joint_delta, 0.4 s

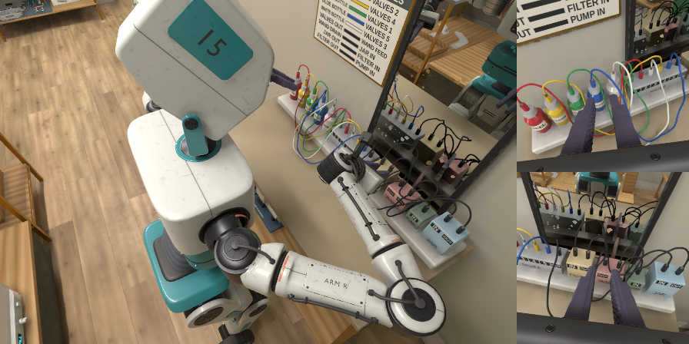R joints 98 52 -87 133 46 -82 80, 526 -162 273, 81 6 -58, 8 -100 0, 23. L joints 95 86 -84 128 68 -50 36, 528 307 274, 79 -22 -58, -27 -96 0, 23. Torso joints 330. Base. Camera -33 -473 942, 29 55 -78, 88 -48 -1

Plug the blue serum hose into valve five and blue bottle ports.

done
